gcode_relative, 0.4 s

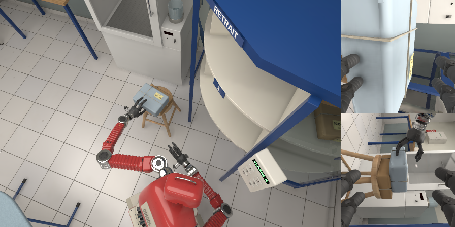R 270 376 568, -25 97 -1, 0 1 100, 102, tips 18 -59 146, 18 59 147, -18 59 147, -18 -59 147. L 208 784 617, 82 46 -34, 30 16 94, 104, tips 18 59 147, 18 -61 146, -18 -60 146, -18 60 147. Camera 168 -59 2206, 12 39 -91, 91 -41 -6

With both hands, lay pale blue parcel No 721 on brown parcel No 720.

T1 G91 G1 X0.0 Y0.0 Z0.0 A0.0 B0.0 C0.0 S102.0
T2 G91 G1 X35.0 Y19.1 Z-0.2 A-0.3 B0.2 C-0.1 S102.3
T2 M100 (index) 0.0 1.2 0.3
